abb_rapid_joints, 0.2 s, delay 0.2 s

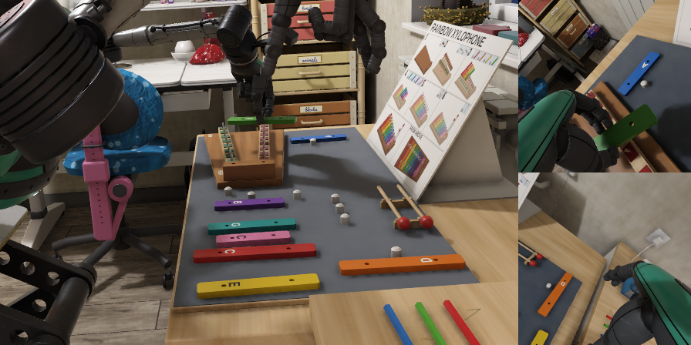R joints 127 55 -69 115 80 -98 57, 532 -170 291, 0 0 -100, 100 0 0, 96, tips 15 -12 123, 24 105 124, 6 106 125, -10 40 67, -21 39 60. L joints 73 87 -47 122 55 -104 102, 486 449 99, 2 0 -100, -28 -96 0, 23, tips 15 -28 124, 23 -67 125, 6 -67 125, -10 -43 56, -22 -42 51. Torso joints 88. Camera 434 -939 403, 3 96 -29, 100 -4 -5
T_ROB_R: MoveAbsJ [126.6,54.6,-68.9,114.7,80.5,-98.2,57.3], vmax, fine, tool0;
T_ROB_R: g_MoveTo 96.0;
T_ROB_R: Set_thumb [15.0,-12.3,123.0];
T_ROB_R: Set_index [23.8,105.4,124.3];
T_ROB_R: Set_middle [6.1,106.3,125.3];
T_ROB_R: Set_ring [-10.0,40.0,66.6];
T_ROB_R: Set_little [-21.0,38.7,59.7];
T_ROB_L: MoveAbsJ [72.5,86.9,-46.6,121.5,54.5,-104.2,101.6], vmax, fine, tool0;
T_ROB_L: g_MoveTo 23.3;
T_ROB_L: Set_thumb [15.1,-28.4,123.9];
T_ROB_L: Set_index [23.2,-66.8,124.9];
T_ROB_L: Set_middle [6.4,-66.5,124.7];
T_ROB_L: Set_ring [-10.1,-43.1,56.0];
T_ROB_L: Set_little [-21.8,-41.6,51.3];
Set_torso [87.7];

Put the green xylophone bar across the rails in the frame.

T_ROB_R: MoveAbsJ [126.6,54.6,-69.0,114.7,80.4,-98.2,57.2], vmax, fine, tool0;
T_ROB_R: Set_thumb [14.9,-12.0,123.1];
T_ROB_R: Set_middle [5.4,106.3,125.3];
T_ROB_R: Set_ring [-10.1,40.2,66.6];
T_ROB_R: Set_little [-20.7,38.6,59.8];
T_ROB_L: MoveAbsJ [69.4,91.7,-48.3,122.0,57.6,-106.5,113.7], vmax, fine, tool0;
T_ROB_L: g_MoveTo 8.7;
T_ROB_L: Set_thumb [15.4,-40.6,120.8];
T_ROB_L: Set_index [22.9,-62.2,123.7];
T_ROB_L: Set_middle [5.9,-60.4,122.5];
T_ROB_L: Set_ring [-10.4,-42.5,56.1];
T_ROB_L: Set_little [-21.4,-41.5,51.3];
